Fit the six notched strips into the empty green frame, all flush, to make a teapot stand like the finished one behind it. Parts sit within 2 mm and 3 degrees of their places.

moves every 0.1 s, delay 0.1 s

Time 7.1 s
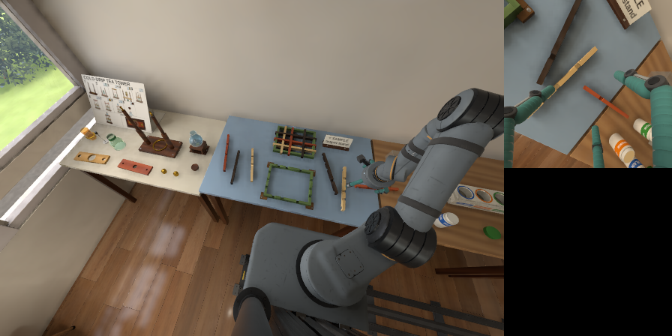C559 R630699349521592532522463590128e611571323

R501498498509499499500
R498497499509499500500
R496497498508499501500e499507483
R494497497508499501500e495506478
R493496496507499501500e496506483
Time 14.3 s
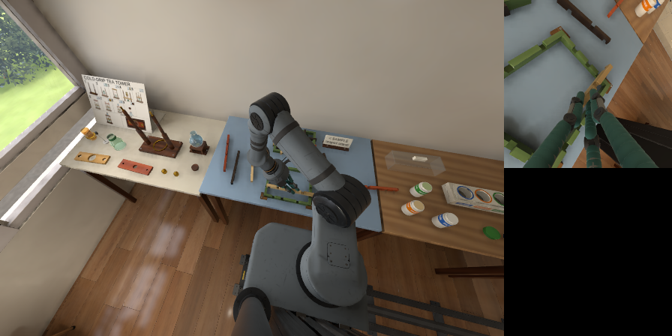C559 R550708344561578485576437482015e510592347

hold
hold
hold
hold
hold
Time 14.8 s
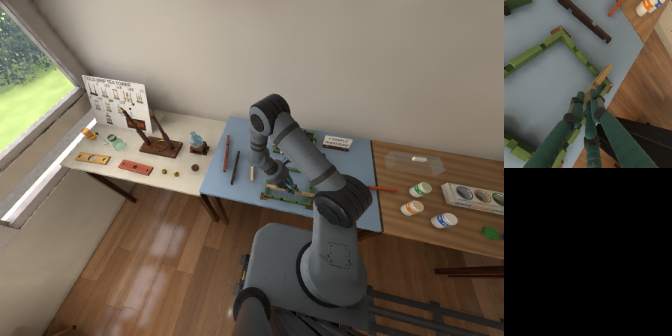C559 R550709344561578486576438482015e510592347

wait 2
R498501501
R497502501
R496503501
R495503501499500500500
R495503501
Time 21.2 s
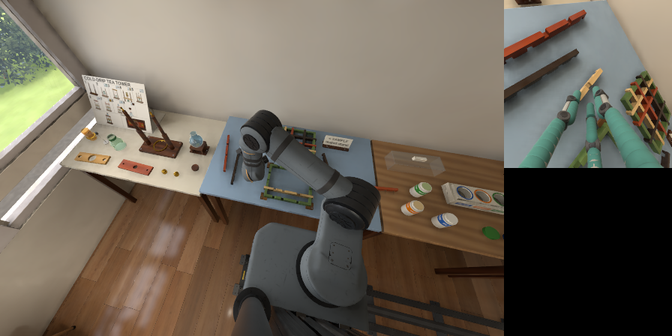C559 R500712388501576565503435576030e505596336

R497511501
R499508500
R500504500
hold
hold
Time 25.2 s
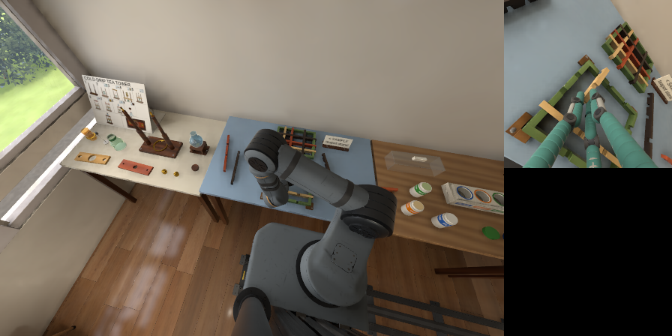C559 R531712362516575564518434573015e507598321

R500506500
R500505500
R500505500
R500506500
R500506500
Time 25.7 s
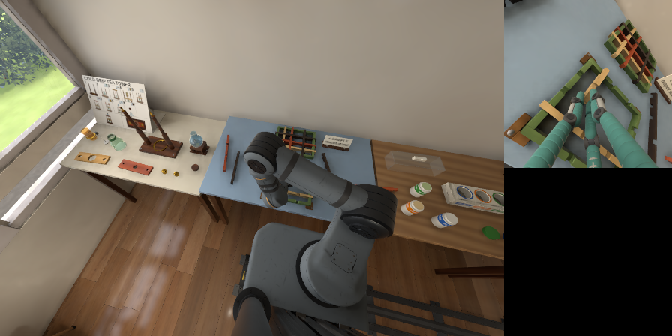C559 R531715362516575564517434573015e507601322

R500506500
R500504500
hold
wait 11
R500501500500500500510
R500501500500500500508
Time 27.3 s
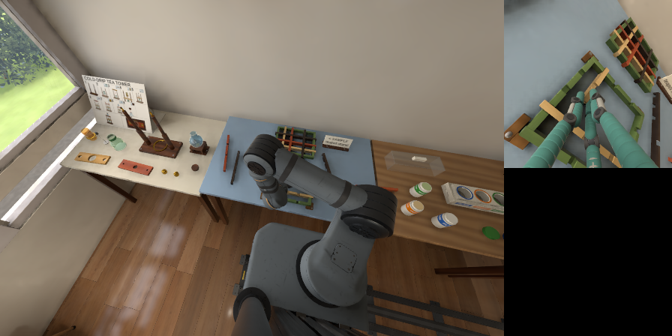C559 R531717362516575564518434573015e506603322

hold
hold
R499495500
R497485501
R490478507500499500500
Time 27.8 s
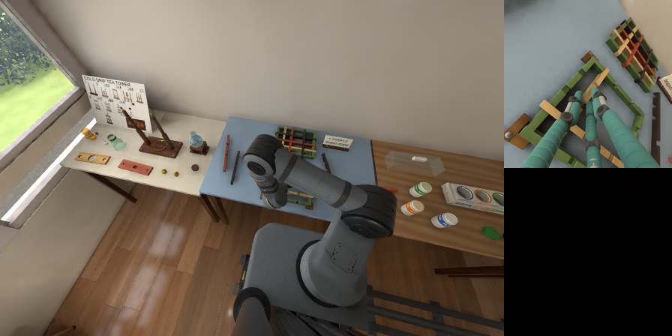C559 R531716362516575564518434573023e506603322

R477477516
R466482524500498500507
R456490530501496500500
R453496533501495500500
R452499533501495500500
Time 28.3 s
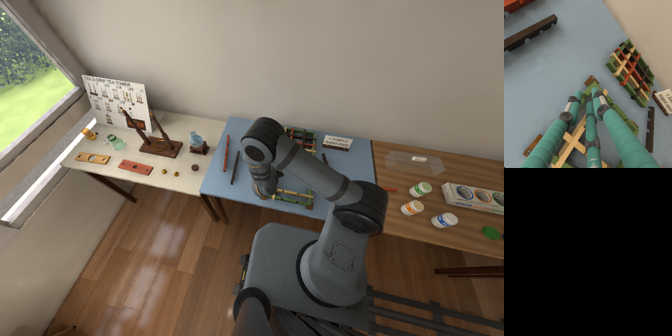C559 R519707370514575564516434574024e505591326

R451499533501494500500
R451499533502494500500
R452498533502494500500
R451498533501494501500
R453499532501495501500
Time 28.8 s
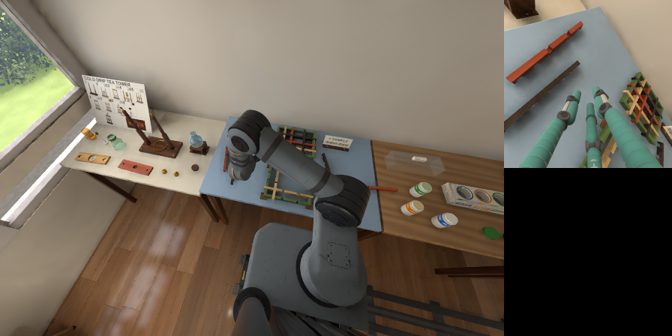C559 R491706390508574567507433574030e496593333

R457500529501495501500
R464502524
R475504517501498501500
R485505510
hold
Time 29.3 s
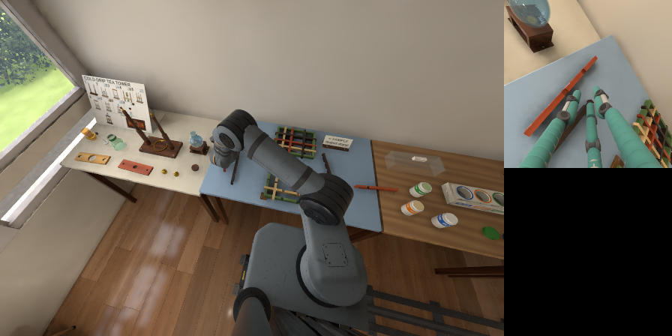C559 R471707404503574568503432574030e488598339

R499501501
hold
hold
hold
hold
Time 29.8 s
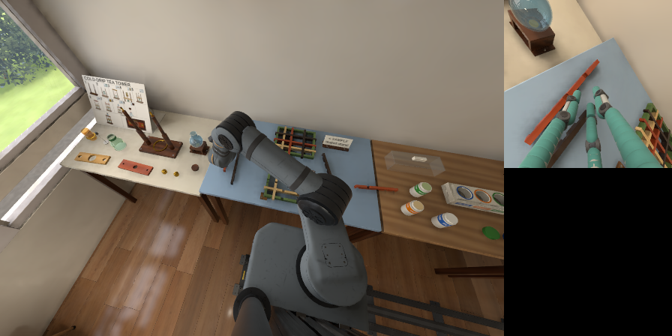C559 R469707406502573568503432573030e488600339

hold
R493504502
R485509503500500499500
R483515503
R486518503500499500500
R493517502
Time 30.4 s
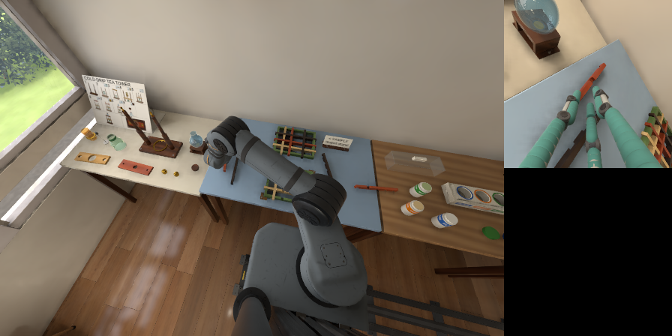C559 R464712407503573568502432573030e484604339

R498513501500500500489
R500507500
hold
hold
R500499500500500501482
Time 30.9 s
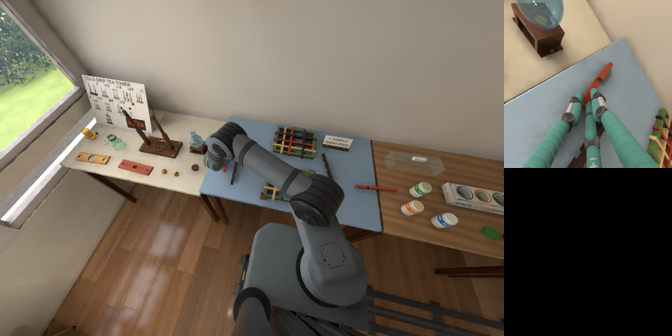C559 R463717407503573568502432573019e482610339

hold
R500498500
R500492500
R502484499
R509474495
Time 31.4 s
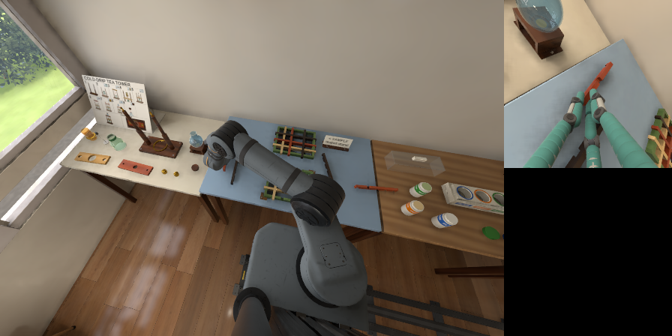C559 R462714407502573568502432573015e483608339

R518470490500501499500
R534479481500508499500
R547492473500516499500
R549499472500525499500
R547501473500532499500
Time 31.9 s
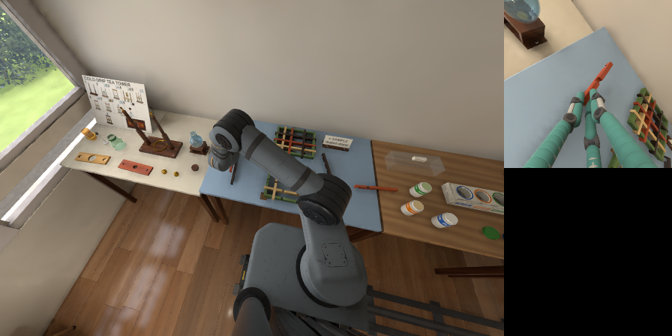C559 R478704398512573567514432572015e487595336

R545502473500535499500
R544503473500535499500
R544502473500535499500
R544502473499535499500
R544502472499535499500
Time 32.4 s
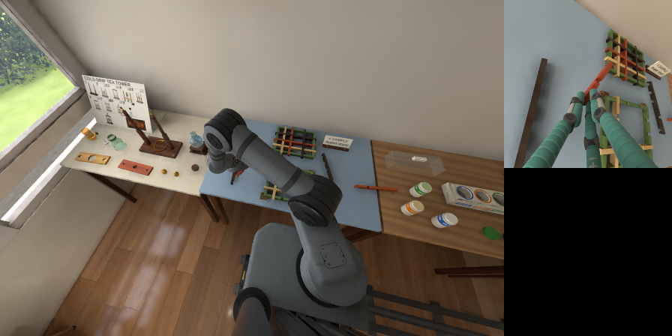C559 R502705384549573548553432551015e481595336

R543502472500535499500
R542502472500535499500
R542502472499535500500
R543502472499534500500
R544501472500533500500
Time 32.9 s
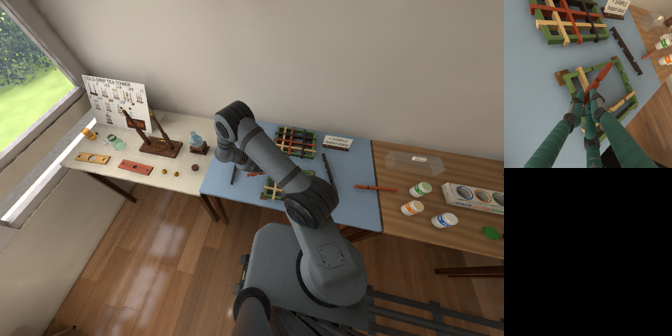C559 R524706369567573509573432510015e487596345

R544502472500526500500
R541504473499518500500
R531507480499510499500
R520509488
R509507495
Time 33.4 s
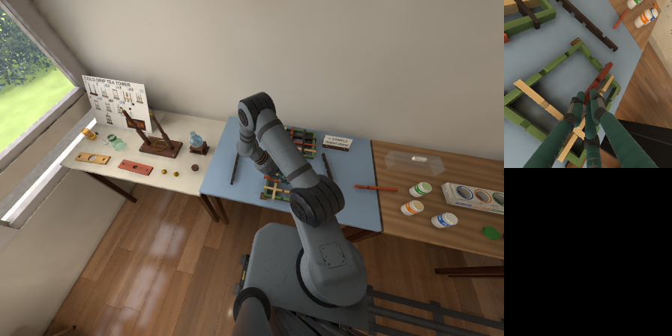C559 R543708357566573484572432484015e502596355

R502502498
hold
hold
hold
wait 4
R500501501
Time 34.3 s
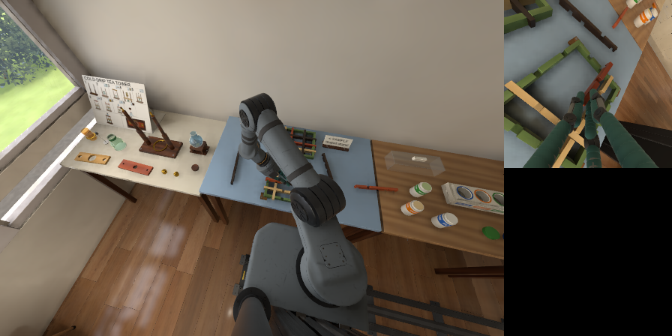C559 R546709355567573484571431484015e503597355

R500503502501500500500
R500505502
R500505502501501500500
R500505501
R500506500
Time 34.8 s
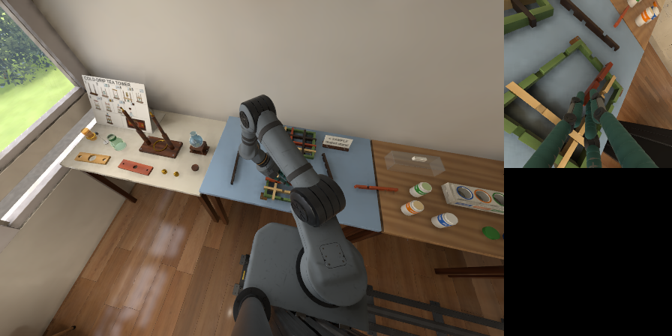C559 R546711356567573485571432483015e503599356

R500506500
R500506500
R500506500
R500505500
R500505501
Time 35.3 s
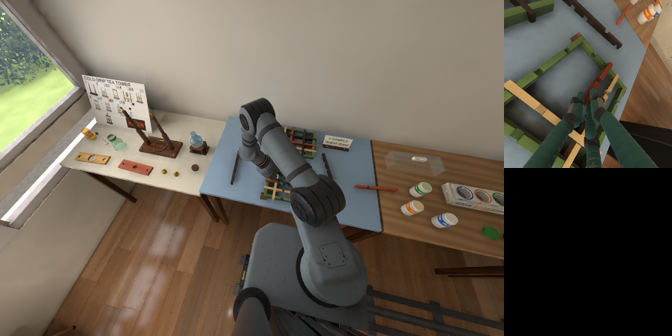C559 R546714356567573484571432483015e503602356

R500506500
R500506500
hold
R500501500
hold
hold
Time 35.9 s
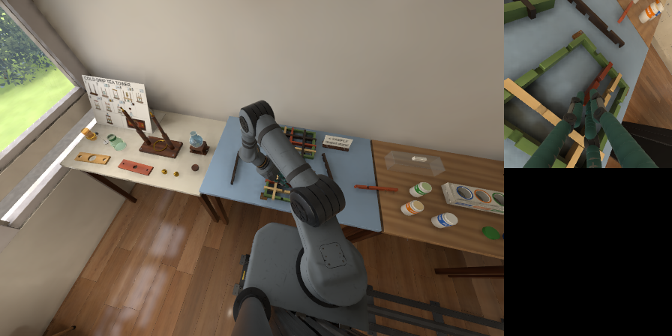C559 R546717356567573485571432483015e502605357

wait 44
R500501500500500500510
R500501500500500500508
hold
hold
hold
R501492501
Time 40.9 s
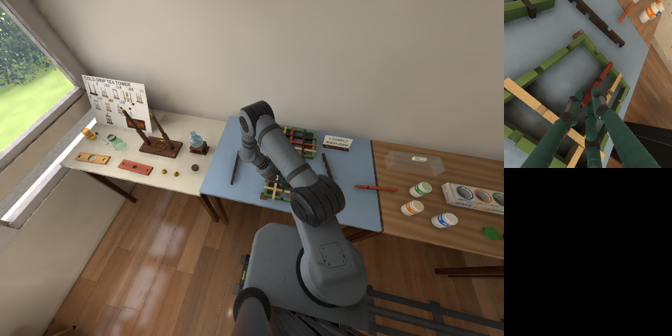C559 R546717356567573485571432483023e502605357

R504481503
R514474512500494501500
R527474522500486500508
R532481527500477500500e524481495
R530491526500470500500
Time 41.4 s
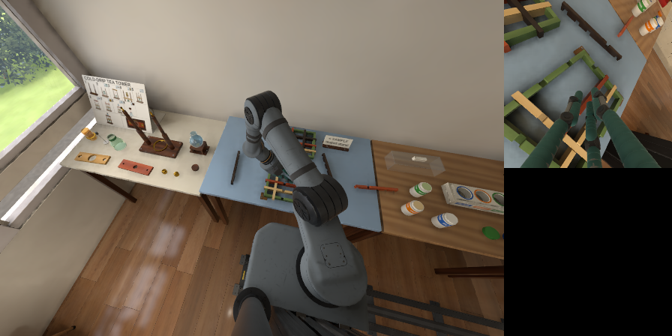C559 R552707361567573491573432490023e508595357

R526496522500466500500
R522498519500465500500
R520499518500465500500
R521499517500465500500
R522500516499465501500
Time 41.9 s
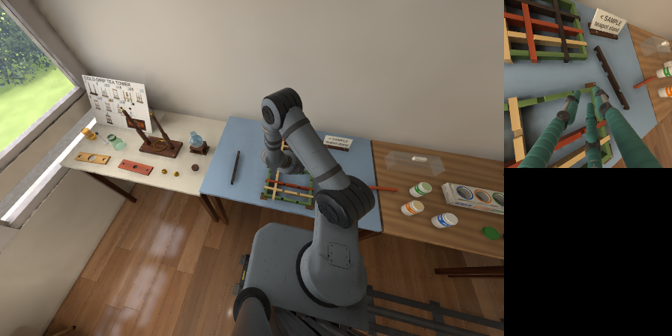C559 R566704373560574531566432533031e521590351

R521500515499465501500
R521500514499465501500
R521500512499465501500
R522500510500465501500
R523500508500464501500
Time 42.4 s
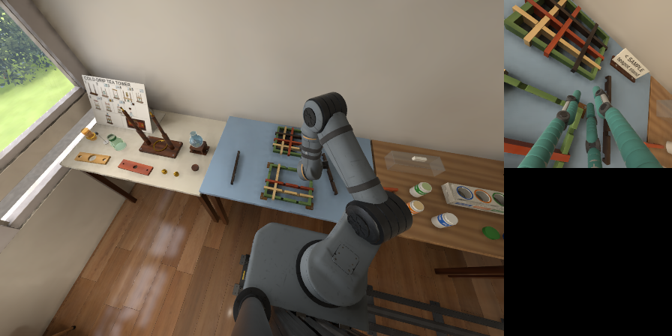C559 R577704380529575559533434568031e551591347

R523500507500464501500
R524499505500465501500
R524498502500466501500
R523498500500468500500
R522499498500470500500
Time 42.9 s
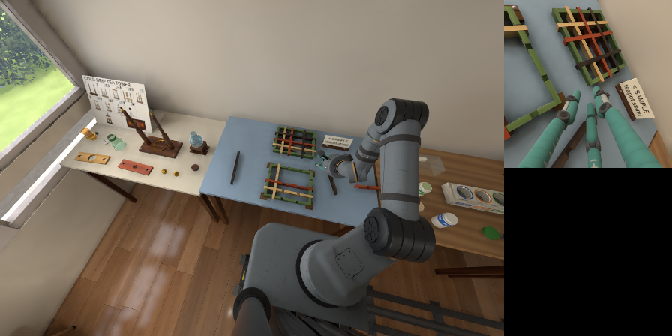C559 R587704382492576565491435575031e598589339

R521500496500471500500
R522500495500472499500
R521501493500472499500
R519501491500472499500
R519501489500470499500
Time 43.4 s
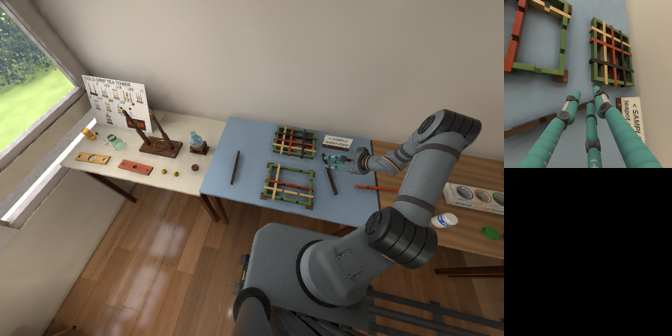C559 R598704380457576549450435557031e620591330

R520501485499467499500
R523503480499467499500
R526503474499469499500
R527504473500474499500
R522507478500484499500
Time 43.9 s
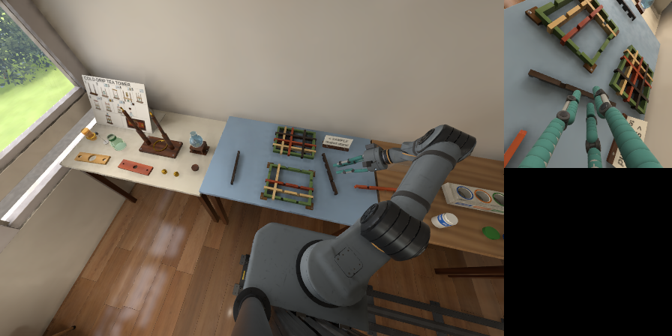C559 R611705370438577517426436521031e629604328

R513508486500492499500
R505505494
hold
hold
R500500501
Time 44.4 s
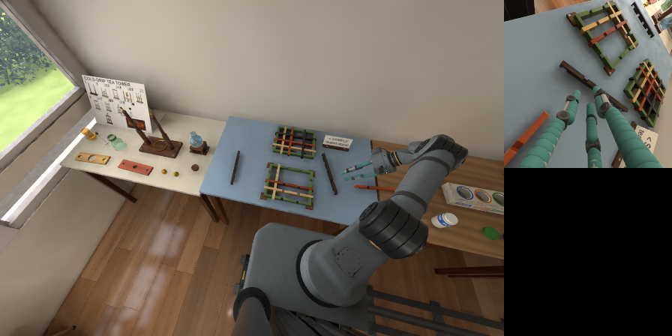C559 R617708363437577507423437509031e631611327

hold
B500497500
B500487500
B500472500
B500458500
B500448500
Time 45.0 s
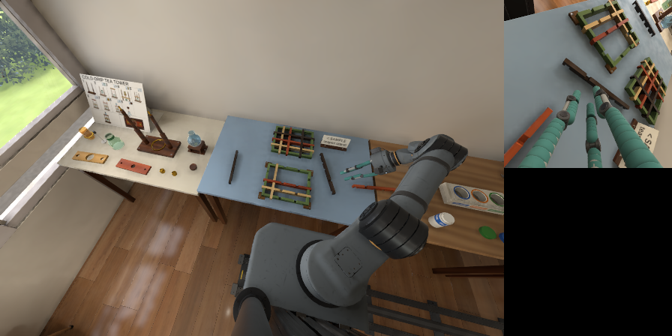C559 R618707363438578507423437509031e633611327

B500444500
B500446500
B500454500
B500467500
B500483500
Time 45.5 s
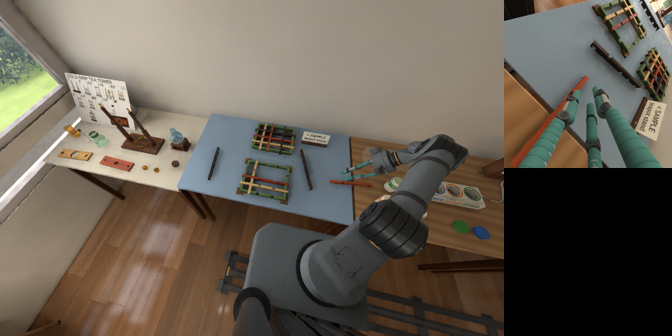C559 R617708363437577508423436509031e630611327

hold
hold
hold
hold
hold
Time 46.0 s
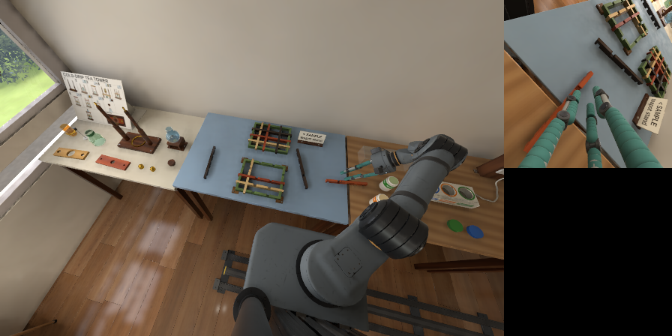C559 R617707363437577507423437509031e632611327

hold
hold
R499505494
R499511489500499500500
R499516488500498501500
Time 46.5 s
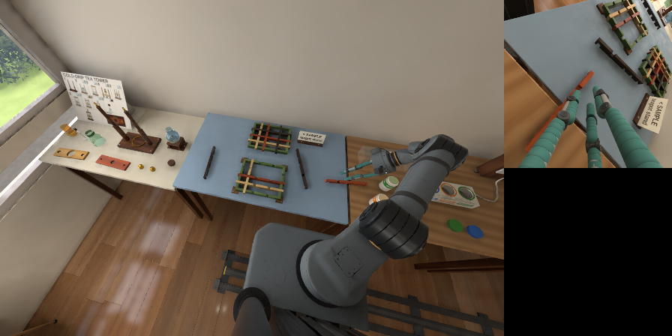C559 R617708362437577507423437509031e631611327

R499518492
R500516496
R500511499500500499488
R500505500
R500501500
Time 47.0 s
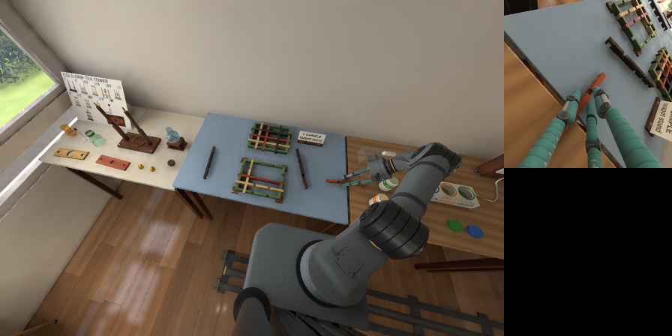C559 R617716358436577506424436508030e632618326

hold
R501500500500500500481
hold
R500498500
R499491500
